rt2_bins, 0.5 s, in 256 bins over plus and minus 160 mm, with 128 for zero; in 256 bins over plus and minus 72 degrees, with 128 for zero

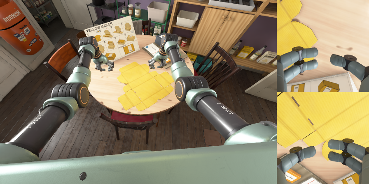R 703 -173 895, 13 17 -98, -2 98 17, 19, tips 0 -20 130, 12 16 131, -12 16 131. L 703 172 896, 13 -17 -98, 2 98 -17, 19, tips 0 21 130, 12 -16 130, -12 -16 130. Base. Camera 126 -5 1478, 54 -4 -84, -8 -100 0

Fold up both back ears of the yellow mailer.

0 128 129 128 128 128 128 225 128 130 127 128 128 128 128 128 128 128 129 128 128 128 128 224 128 126 128 128 128 128 128 128 128 128 126 128
